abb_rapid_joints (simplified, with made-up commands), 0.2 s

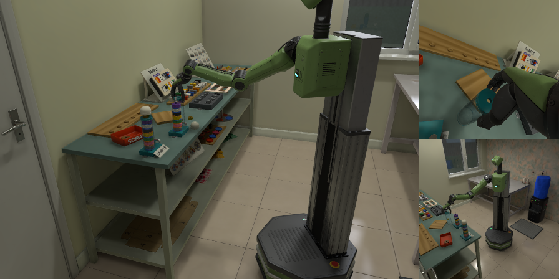R joints 46 33 59 -80 39, 625 -527 162, 0 0 -100, 53 -85 0, 67, tips 15 6 125, 24 87 126, 7 87 126, -10 40 63. Torso joints 727. Base. Camera 722 1327 741, -13 -90 -42, -99 16 -2
MoveAbsJ [45.9,32.9,59.4,-80.1,38.7], v10, fine, tool0;
g_MoveTo 66.7;
Set_thumb [15.0,5.6,124.6];
Set_index [23.7,87.2,125.6];
Set_middle [6.7,87.4,125.9];
Set_ring [-9.7,40.2,63.2];
Set_torso [726.9];
Set_base [0.0,0.0,0.0];

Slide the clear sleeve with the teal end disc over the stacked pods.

MoveAbsJ [45.7,32.8,59.3,-79.9,38.9], v20, fine, tool0;
g_MoveTo 67.0;
Set_thumb [15.2,5.3,124.6];
Set_index [23.7,87.4,125.6];
Set_middle [6.7,87.7,125.9];
Set_ring [-9.7,40.3,66.0];
